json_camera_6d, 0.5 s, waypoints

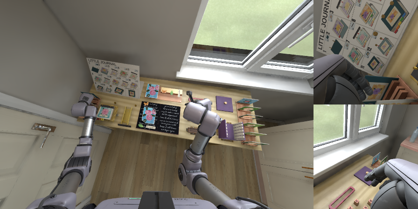R 234 -10 618, -8 -6 100, 98 -16 7, 96, tips 15 -12 123, 26 105 124, 5 106 125, -16 106 122, -40 102 103. L -543 -25 837, -55 16 82, -23 92 -33, 14, tips 15 -32 125, 22 -62 126, 5 -62 126, -11 -40 66, -27 -38 60. Base. Camera 1722, 0 -37 -93
{"right": {"position": [0.234, -0.010, 0.618], "rotation": [-0.156, -0.985, -0.070, 0.985, -0.161, 0.065], "gripper": 0.096, "thumb": [0.015, -0.012, 0.123], "index": [0.026, 0.105, 0.124], "middle": [0.005, 0.106, 0.125], "ring": [-0.016, 0.106, 0.122], "little": [-0.040, 0.102, 0.103]}, "left": {"position": [-0.543, -0.025, 0.837], "rotation": [0.801, 0.370, 0.471, -0.229, 0.916, -0.330], "gripper": 0.014, "thumb": [0.015, -0.032, 0.125], "index": [0.022, -0.062, 0.126], "middle": [0.005, -0.062, 0.126], "ring": [-0.011, -0.040, 0.066], "little": [-0.027, -0.038, 0.060]}, "base": [0.000, 0.000, 0.000]}

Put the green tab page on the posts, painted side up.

{"right": {"position": [0.234, -0.010, 0.618], "rotation": [-0.156, -0.985, -0.070, 0.985, -0.161, 0.065], "gripper": 0.096, "thumb": [0.015, -0.012, 0.123], "index": [0.026, 0.105, 0.124], "middle": [0.005, 0.106, 0.125], "ring": [-0.016, 0.106, 0.122], "little": [-0.040, 0.102, 0.103]}, "left": {"position": [-0.566, -0.021, 0.871], "rotation": [0.799, 0.379, 0.468, -0.223, 0.908, -0.354], "gripper": 0.005, "thumb": [0.015, -0.038, 0.125], "index": [0.021, -0.056, 0.126], "middle": [0.005, -0.056, 0.126], "ring": [-0.011, -0.040, 0.066], "little": [-0.027, -0.038, 0.060]}, "base": [0.000, 0.000, 0.000]}
